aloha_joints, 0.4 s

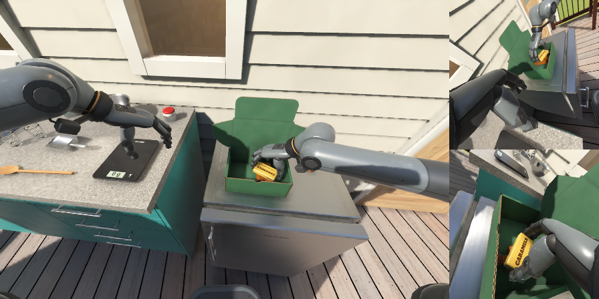R joints 46 85 -58 131 78 -42 7, 497 -165 70, -2 0 -100, 61 79 -1, 80, tips 17 -1 124, 28 95 125, 6 96 124, -16 90 121. L joints 53 105 -35 136 120 -54 -8, 449 193 239, -2 -1 -100, -55 84 1, 70, tips 17 -3 124, 27 -90 125, 6 -90 125, -16 -90 121. Torso joints 635. Base. Head -1 45. Camera 132 -2 542, 71 -1 -70, -2 -100 0
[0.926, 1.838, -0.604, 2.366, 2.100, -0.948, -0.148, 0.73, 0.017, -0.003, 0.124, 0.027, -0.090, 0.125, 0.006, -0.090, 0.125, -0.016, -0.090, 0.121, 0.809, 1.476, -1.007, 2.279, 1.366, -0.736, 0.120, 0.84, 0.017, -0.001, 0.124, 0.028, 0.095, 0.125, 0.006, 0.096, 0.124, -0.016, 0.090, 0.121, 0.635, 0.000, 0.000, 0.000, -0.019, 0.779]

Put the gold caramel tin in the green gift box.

[0.926, 1.837, -0.604, 2.365, 2.100, -0.949, -0.148, 0.73, 0.016, -0.003, 0.124, 0.028, -0.090, 0.125, 0.006, -0.091, 0.125, -0.017, -0.090, 0.121, 0.776, 1.447, -1.033, 2.257, 1.290, -0.706, 0.139, 0.68, 0.018, 0.011, 0.125, 0.027, 0.089, 0.126, 0.006, 0.089, 0.124, -0.017, 0.090, 0.121, 0.635, 0.000, 0.000, 0.000, -0.019, 0.779]
